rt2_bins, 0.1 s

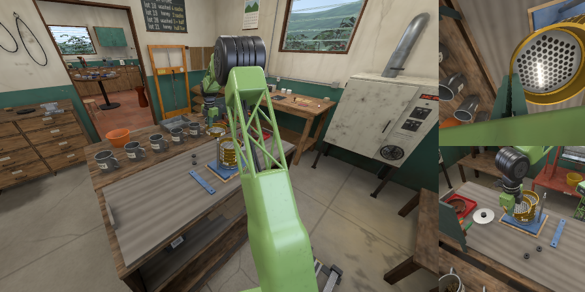R 947 77 228, 1 0 -100, -86 -51 -1, 4. Base. Head -10 33. Camera 28 179 681, 83 -15 -55, -18 -98 0

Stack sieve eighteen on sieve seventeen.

0 112 118 130 128 128 128 255 128 128 128 128 128
